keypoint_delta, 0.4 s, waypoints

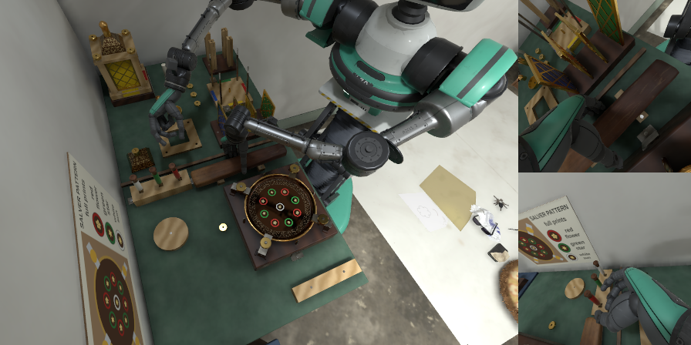R -203 630 468, 36 63 -68, -93 22 -30, 20, tips 13 23 124, 21 75 125, 5 40 109, -10 38 59, -21 38 55. L -4 761 480, 10 90 -43, 21 -44 -87, 92, tips 15 7 124, 21 -100 125, 4 -101 125, -12 -101 122, -27 -100 105. Base. Camera 805, 7 86 50, 100 -8 0

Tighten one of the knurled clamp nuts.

R500499499496502501505500503t499499500i500499499m500500500r500500500l500500501 L502494489494526526494496528t500500500i500499499m500500500r500500500l500500500 B500500500
